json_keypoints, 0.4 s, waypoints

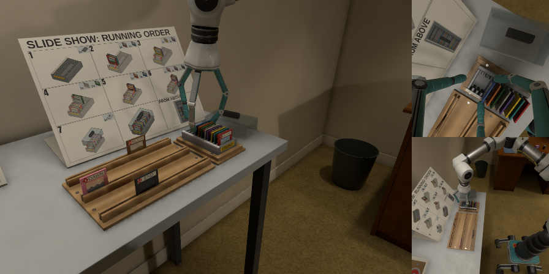R 616 -223 60, 12 -1 -99, -99 4 -12, 62, tips 0 -38 200, 31 19 200, -31 19 199. Base. Camera 153 262 350, 60 -67 -45, -75 -67 0
{"arm": {"points": [601.3, -222.0, 179.0, 656.4, -224.7, 64.8, 575.4, -221.4, 54.9], "thumb": [0.0, -38.2, 199.7], "index": [31.3, 19.4, 199.6], "middle": [-31.3, 19.2, 199.3]}, "base": [0.0, 0.0, 0.000]}

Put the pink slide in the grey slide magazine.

{"arm": {"points": [601.2, -221.8, 184.8, 657.1, -224.6, 70.8, 574.4, -221.2, 60.7], "thumb": [0.0, -38.0, 199.7], "index": [32.3, 19.9, 199.6], "middle": [-32.8, 19.2, 199.3]}}
